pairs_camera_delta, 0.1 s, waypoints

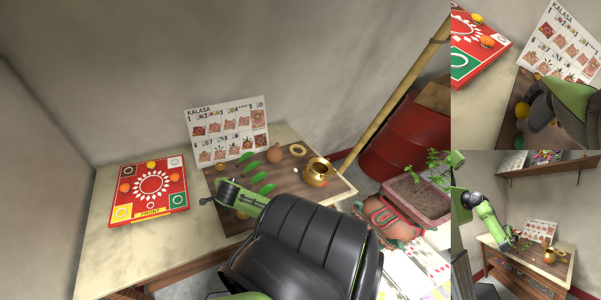R -20 197 749, 1 70 71, -14 -70 70, 31, tips 15 23 124, 23 70 125, 6 68 125, -10 40 61. Base. Head -50 45. Camera 1471, 0 -71 -71

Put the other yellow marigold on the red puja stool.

position x=-20 y=-16 z=-15 rotation rx=-0.4 ry=+0.1 rz=+0.4 grip=-15 thumb thumb_x=+1 thumb_y=+10 thumb_z=-2 index index_x=-1 index_y=-4 index_z=-1 middle middle_x=+0 middle_y=-5 middle_z=-2 ring ring_x=+0 ring_y=+0 ring_z=-2 | base forward=+0 left=+0 turn_left=+0.0 | head pan=+0.3 tilt=+0.1
